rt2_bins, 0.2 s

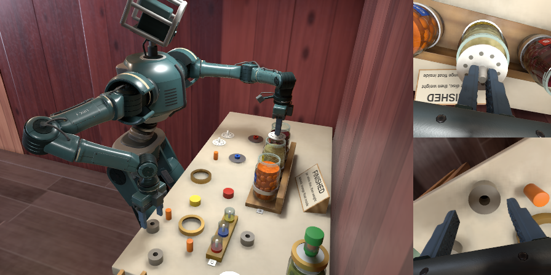R 205 -389 55, 1 0 -100, 26 97 1, 64. L 533 74 228, 0 0 -100, 0 100 0, 11. Base. Camera 642 -1092 791, -29 83 -47, 94 34 2

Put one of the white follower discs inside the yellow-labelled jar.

0 128 129 126 128 128 128 106 128 128 125 128 128 128 233 128 128 128
